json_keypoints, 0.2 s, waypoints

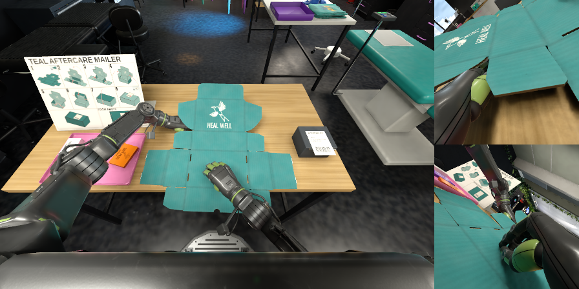R 355 32 817, 53 43 -73, 56 47 68, 0, tips 16 49 120, 21 59 126, 4 56 125, -12 57 122, -27 59 109. L 572 135 771, 4 -23 -97, -16 96 -23, 29, tips 55 -104 74, 27 -144 97, 5 -153 102, -18 -145 97, -40 -122 85. Base. Head 0 54. Camera 92 0 1380, 58 0 -81, 0 -100 0
{"right": {"points": [291.6, -19.6, 904.4, 349.5, 27.5, 809.9, 360.7, 36.8, 823.5], "thumb": [15.7, 49.0, 120.1], "index": [21.2, 58.7, 125.9], "middle": [3.9, 56.4, 125.1], "ring": [-12.5, 57.4, 121.7], "little": [-27.4, 59.4, 109.4]}, "left": {"points": [566.9, 162.2, 887.6, 567.8, 158.8, 765.1, 575.8, 111.5, 776.4], "thumb": [55.1, -104.0, 74.4], "index": [26.7, -143.7, 97.0], "middle": [4.8, -152.9, 102.0], "ring": [-17.9, -145.2, 97.1], "little": [-39.7, -122.4, 85.4]}, "base": [0.0, 0.0, 0.000], "head": [-0.001, 0.948]}

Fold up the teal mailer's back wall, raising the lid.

{"right": {"points": [293.4, -17.8, 896.1, 346.9, 25.4, 796.5, 364.6, 40.2, 817.4], "thumb": [14.8, 29.4, 125.6], "index": [21.1, 56.7, 125.4], "middle": [3.9, 56.2, 125.1], "ring": [-12.5, 58.1, 121.6], "little": [-27.4, 59.0, 109.4]}, "left": {"points": [567.6, 161.3, 889.0, 568.6, 158.1, 766.5, 576.5, 110.8, 777.7], "thumb": [56.1, -104.0, 74.4], "index": [26.6, -143.6, 97.0], "middle": [4.4, -152.3, 102.7], "ring": [-18.0, -145.3, 97.0], "little": [-39.3, -122.1, 85.6]}, "base": [0.1, 0.1, 0.000], "head": [0.000, 0.948]}
